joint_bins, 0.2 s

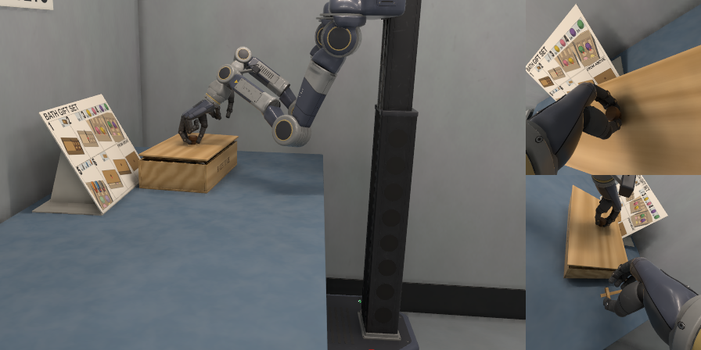R joints 35 28 -22 99 44 -102 -45, 473 -218 167, 0 0 -100, 64 77 0, 32, tips 15 24 124, 21 70 126, 4 70 125, -12 71 122, -27 73 109. L joints -11 29 -24 87 -17 -89 47, 535 41 121, 1 1 -100, -97 -26 -2, 14, tips 15 -33 123, 23 -62 124, 6 -61 124, -10 -42 56, -22 -42 51. Torso joints 637. Base. Camera 194 1793 475, 6 -96 -26, -100 -7 2

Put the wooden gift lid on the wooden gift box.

128 128 128 128 128 128 128 83 128 128 128 128 128 128 128 128 128 128 128 128 128 128 128 127 129 128 126 126 128 130 0 128 128 128 128 128 128 128 128 128 128 128 128 128 128 128 128 128 128 128
